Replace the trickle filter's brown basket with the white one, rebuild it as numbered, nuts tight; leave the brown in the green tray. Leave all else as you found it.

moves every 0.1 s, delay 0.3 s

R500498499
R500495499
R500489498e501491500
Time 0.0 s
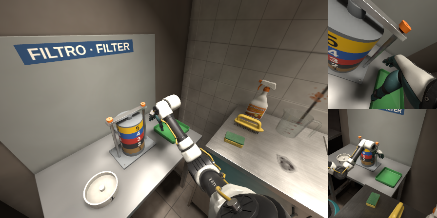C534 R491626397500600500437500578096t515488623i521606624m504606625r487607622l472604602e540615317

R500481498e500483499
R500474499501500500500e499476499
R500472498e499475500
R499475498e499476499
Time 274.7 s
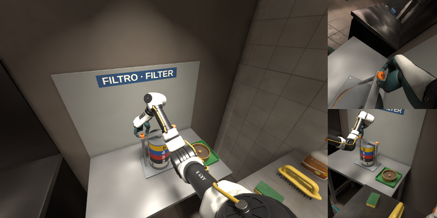C531 R469623381500600500406500467011t515529623i515566624m507544565r490541558l479540553e519606326

R500498498501550500500
R500498499500550500500m500501499r500501499l500501499
R500498499500543501500t502518494i503481494
R500498499501535500500t502522493i503477492r500501500
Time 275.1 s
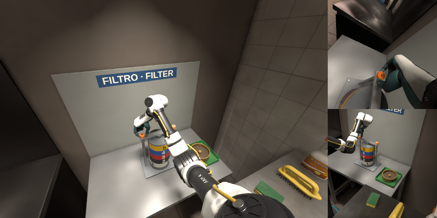C531 R469623381501600500400501505011t515529623i516566625m507544563r490542556l478541552e524614320

R500498499501532500500t502515496i502484496r500501500
R500498499500531500500i502485496
R501498499500531499500
R501499499500531499500
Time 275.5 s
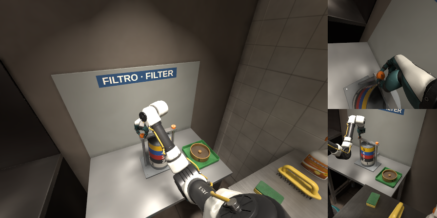C531 R468623381500600500421500561011t515529623i515566625m507545563r490543556l478542551e519622312

R500499499500531499500
R501498499500531499500
R501498499500532499500t502517495i501483495
R501499499501531499500t504515495i501485495
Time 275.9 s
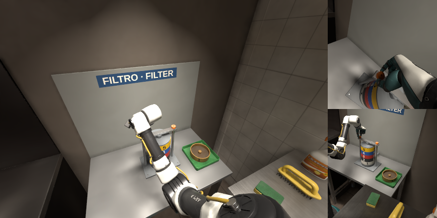C531 R469623382499600500456500590012t515529624i517566625m507545563r490543556l478542551e508624305

R500498498501531499500
R500498498500531499500t506519494i502483494
R500498499500531500500t506523492i502479492
R500498499500531500500t507526490i503476490
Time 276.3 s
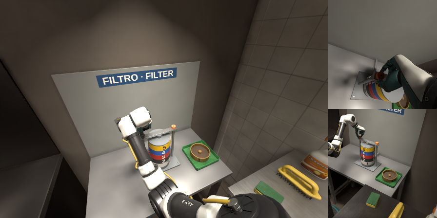C531 R469623382500600500501500600011t513529623i516565625m507545563r490543556l478542551e497622300

R500498498500531499500t508530488i504473489
R500498498500530499500t509533485i505471486
R500498499501522500500t510535484i504469485
R500498499501512500500t512534484i502469484
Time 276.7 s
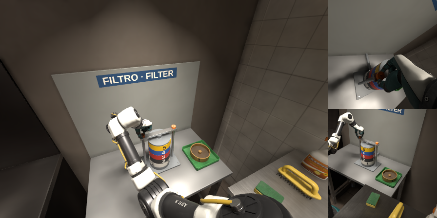C531 R469623382500600500544500590010t512530623i515564624m507545562r490543556l478542551e489617301

R500498499500507500500t514534484i502469485
R501497498499506500500
R501497498500506500500t516534484i504470486
R501498498500506500500
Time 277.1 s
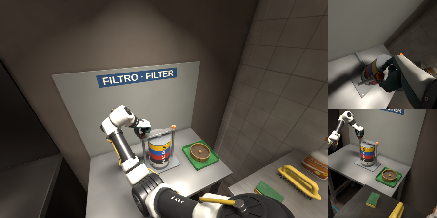C531 R469623382500600501567499574009t508531623i517563624m507545562r490543556l478542551e487614302

Rt517535483
hold
hold
Rt509519494i501484494
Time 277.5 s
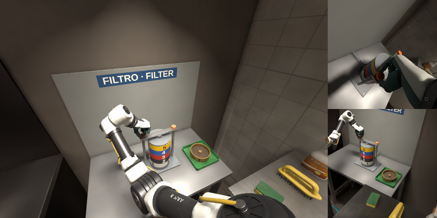C531 R469623382500600500573500569009t509531623i518563624m507545562r490543556l478542551e486613303

Rt499500500i500499500
Rt500498500i500502500
Rt500497500i500504500
hold
hold
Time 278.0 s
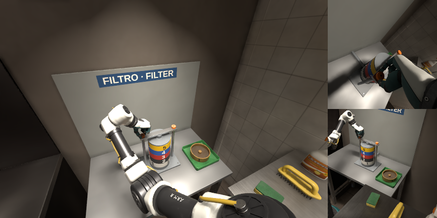C531 R469623382500600500573500569011t509529623i518564625m507545562r490543556l478542551e486612304

R499498498500490500500t501499500i500498500
R499498498500478500500
R500499498500468500500t501496500i499499500m500499502r500499502l500499501
R500498498500462500500t502497500i499501500m500499504r500498504l500498503
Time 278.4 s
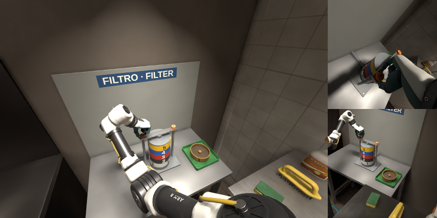C531 R469623382500600500572500569015t509526623i518568624m507545562r490543556l478542551e486613303

R500498498501458500500i499501500r500498502l501498502
R499498498501459500500i499500500r500500502l501500502
R500498499500464500500
R500498499500473500500t504504501i498504501m499499508r500499507l500499506
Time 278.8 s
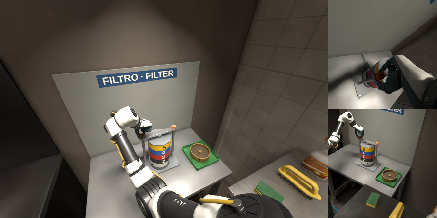C531 R469623382500600500531500595017t511523623i517567625m507544565r490542558l478540553e493620300

R499498498500484500500t503510501
R499498498t503510501m500500506r500499505
Rt501508501i500499500
Rt501506498i501489498m500500499r500500499l501500500
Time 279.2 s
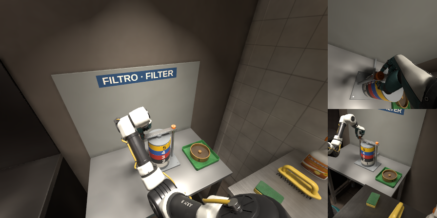C531 R469623382501600500484500599016t513525624i516570625m506543571r490541563l478540557e501623302

Rt503519492i503476493m500500497r500500497l501500498
Rt505531485i505467486m500500497
Rt505534483i505467484m500500497r500500497l501500497
Rt505537483i505467485m500500497r500500497
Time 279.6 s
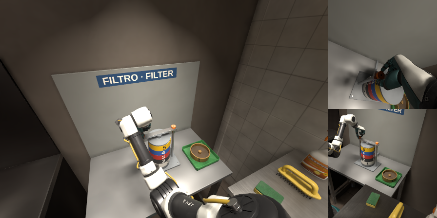C531 R469623382501600500482500598010t514530625i516567625m506543573r490540565l479539559e501623302

Rm500500497l501500498
Rt505536483m500500497r500500497l500500498
R499498499500502500500i505467484m500500497l500500498
R499498499500512501500
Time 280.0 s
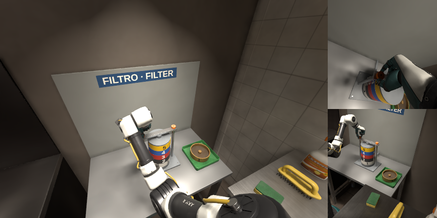C531 R469623382500600500482500598008t515531624i517565624m506544569r490540561l479539556e501623302

R500498499500524501500m500500497r500501498l500501498
R500498499500530500500
R501498499500532499500
R502498498500532499500t513536483m500501499r499501498l500501499
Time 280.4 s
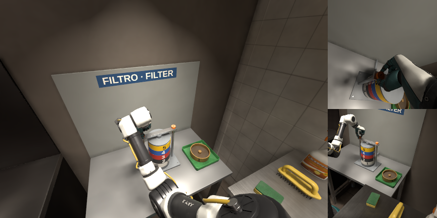C531 R468623382499600500494500600008t512531624i516565624m506544566r490540559l479539553e498622301

R502498498500530499500
R503498497500523499500t517536483m500501499l500501499
R503498497500516500500t518536483i504469485r500502499
R503498497500512500500
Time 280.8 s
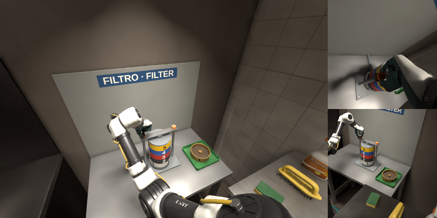C531 R469623382500600500538500592007t505532623i517564624m506544563r490541557l478541552e491618300

R500498497500498500500t520536483
R500498498
Rt521536483
hold
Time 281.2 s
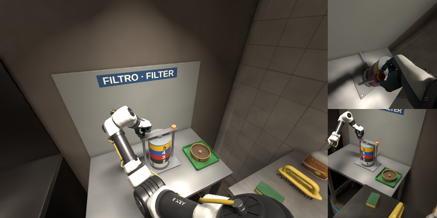C531 R469623382499600501556500583007t505532623i518563624m506545563r490543556l478541551e489616300

R500498498
Rt516527490i502476491
R500498498500500499500t505508498i500493498
R500498499499500499500t500499500i499501500
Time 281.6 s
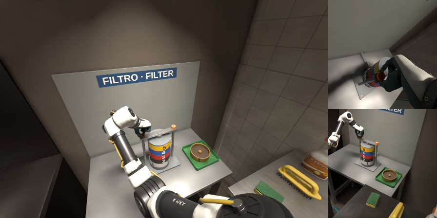C531 R468623382499600501551500586008t507531623i518564624m506545563r490543556l478541551e489617301

Rt498496500i498504500
Rt501494500i499505500m500500501
R500498498t505489500i498510500m500499505r500499502l501498503
Rt507492501i497507501m500498507r500498506l501498505
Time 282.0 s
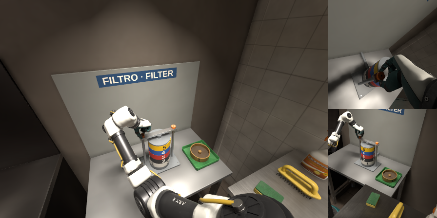C531 R468623382500600500551500586012t506529623i519566625m506545563r490543556l478541551e489616301

R500497498t506492501i497508501m500499507r500498504l500499504
R500492498t504489500i498510500m500500506r500498506l500499502
R499486498501499501500t502491500r500499505l500500502
R498480498501497501500m500500503
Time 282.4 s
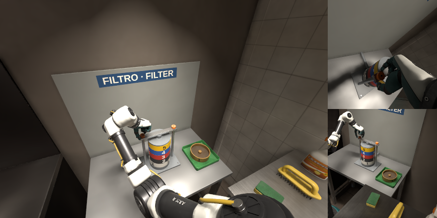C531 R468623382500600500551500586026t513518624i516576626m506543570r490541560l479540555e489616301

R497478497500493500500r500500502
R496479496500489499500r500500501l500500502
R494480495500485500500
R490479493500483500500
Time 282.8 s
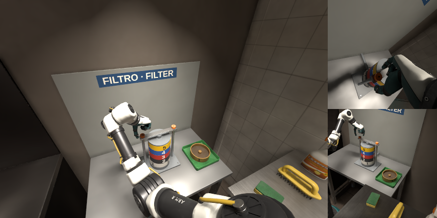C531 R468616382500600500547500588039t515510624i516584625m506543574r490540565l478539557e487614303

R487478491500483500500l501500501
R484479490500483500500
R483480490500483500500
R483482490500484500500
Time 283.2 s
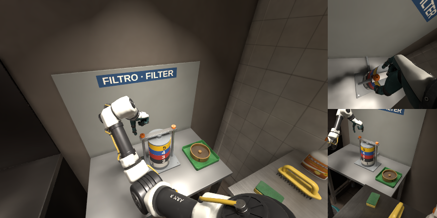C531 R464608379500600500525500597039t515509624i516584625m506543574r490540566l478539559e485612303

R485485491500487500500
R489488493500491500500
R493492495500494500500
R496496497
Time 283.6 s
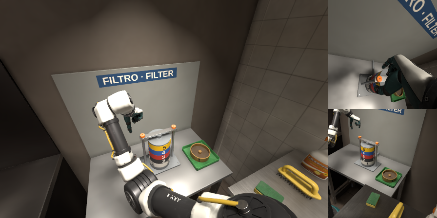C531 R457601376500600500502500600039t515509624i516584625m506543574r490540566l479539559e481609302

hold
hold
hold
hold
